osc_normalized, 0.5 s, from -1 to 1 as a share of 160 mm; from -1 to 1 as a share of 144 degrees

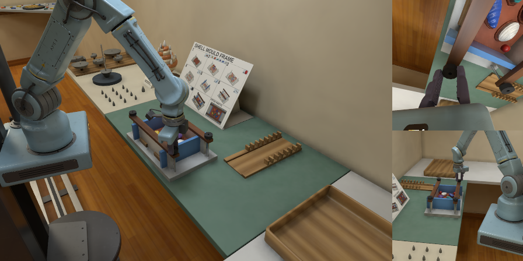R 456 -251 124, 0 1 -100, 61 79 0, 28. Base. Camera 265 -961 657, 29 78 -55, 94 -35 0

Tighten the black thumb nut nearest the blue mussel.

[0.028, -0.034, -0.004, 0.002, 0.002, -0.210, 1.00, 0.000, 0.000, 0.000]
